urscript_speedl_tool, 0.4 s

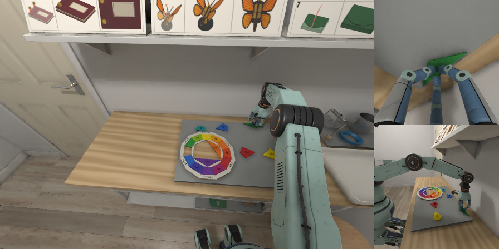R 443 617 602, 7 100 5, -18 -3 98, 10, tips 0 -12 147, 10 6 148, -13 7 148. Base. Camera 660, 0 72 69, 100 0 0

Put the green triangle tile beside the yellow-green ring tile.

speedl(in_tool([-0.001, 0.000, -0.010, 0.00, 0.00, 0.00]), a=5)
rq_move(255)
set_thumb([0.000, 0.027, -0.014])
set_index([-0.035, -0.021, -0.023])
set_middle([0.039, -0.021, -0.021])
set_base([0.000, 0.000, 0.000])
